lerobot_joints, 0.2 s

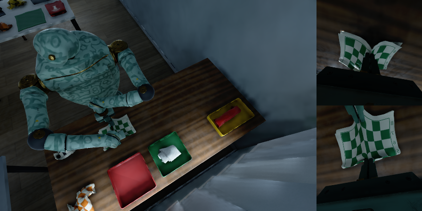R joints 107 7 -115 81 -88 87 -140, 457 -13 83, -29 0 -96, 0 100 0, 2. L joints 100 6 -107 124 99 -100 152, 337 -12 82, 21 0 -98, -1 100 0, 3. Torso joints 256. Base. Camera 763 118 1005, -37 21 -91, 50 87 0
{"right_j1.pos": 106.9, "right_j2.pos": 7.2, "right_j3.pos": -115.5, "right_j4.pos": 81.2, "right_j5.pos": -88.4, "right_j6.pos": 86.8, "right_j7.pos": -140.4, "right_grip.pos": 2, "left_j1.pos": 99.9, "left_j2.pos": 5.9, "left_j3.pos": -106.9, "left_j4.pos": 123.6, "left_j5.pos": 98.8, "left_j6.pos": -99.5, "left_j7.pos": 152.3, "left_grip.pos": 3, "t1.pos": 255.6, "forward.pos": 0.0, "left.pos": 0.0, "turn_left.pos": 0.0}

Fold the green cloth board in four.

{"right_j1.pos": 109.6, "right_j2.pos": 7.2, "right_j3.pos": -114.6, "right_j4.pos": 79.5, "right_j5.pos": -86.5, "right_j6.pos": 90.8, "right_j7.pos": -143.9, "right_grip.pos": 3, "left_j1.pos": 103.2, "left_j2.pos": 7.1, "left_j3.pos": -103.5, "left_j4.pos": 123.5, "left_j5.pos": 104.8, "left_j6.pos": -99.6, "left_j7.pos": 149.6, "left_grip.pos": 4, "t1.pos": 256.2, "forward.pos": 0.1, "left.pos": -0.1, "turn_left.pos": 0.0}
